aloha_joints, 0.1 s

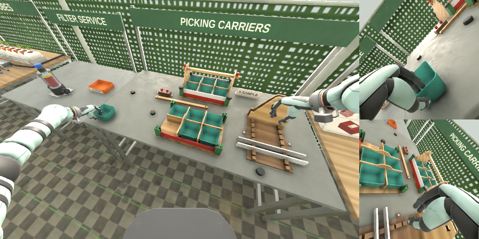R joints 78 110 -75 123 106 -49 29, 438 -358 242, 0 0 -100, 94 34 0, 19, tips 12 24 104, 17 55 106, 4 55 106. L joints 45 58 -36 48 123 -41 -42, 631 474 47, 25 -9 -96, -91 31 -27, 18, tips 13 -24 104, 18 -55 106, 3 -55 105. Torso joints 254. Base. Head 0 42. Camera 135 0 578, 66 0 -75, 0 -100 0
[0.783, 1.021, -0.634, 0.829, 2.142, -0.722, -0.731, 0.23, 0.013, -0.024, 0.104, 0.018, -0.055, 0.106, 0.003, -0.055, 0.105, 1.355, 1.912, -1.301, 2.149, 1.850, -0.848, 0.505, 0.23, 0.012, 0.024, 0.104, 0.017, 0.055, 0.106, 0.004, 0.055, 0.106, 0.254, 0.000, 0.000, 0.000, -0.001, 0.734]

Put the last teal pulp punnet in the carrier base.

[0.783, 1.022, -0.635, 0.832, 2.140, -0.720, -0.729, 0.22, 0.013, -0.025, 0.104, 0.018, -0.053, 0.106, 0.003, -0.054, 0.105, 1.355, 1.912, -1.301, 2.149, 1.850, -0.848, 0.505, 0.23, 0.013, 0.023, 0.104, 0.017, 0.055, 0.106, 0.004, 0.055, 0.105, 0.254, 0.000, 0.000, 0.000, -0.001, 0.734]
